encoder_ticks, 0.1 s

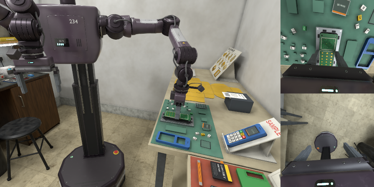R joints 130 22 -118 123 -60 24 -172, 370 -61 1057, 0 0 -100, 0 -100 0, 110. L joints 27 95 -51 100 -65 1 -19, 343 515 890, 1 -1 -100, 90 -43 1, 54. Torso joints 781. Base. Camera 947 222 1276, -90 15 -40, 16 99 2
3524,2303,701,3449,1360,2324,90,110,2355,3126,1463,3183,1314,2054,1835,54,781,0,0,2048

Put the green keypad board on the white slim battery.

3524,2303,701,3449,1360,2324,90,110,2353,3124,1462,3180,1316,2053,1833,49,781,0,0,2048
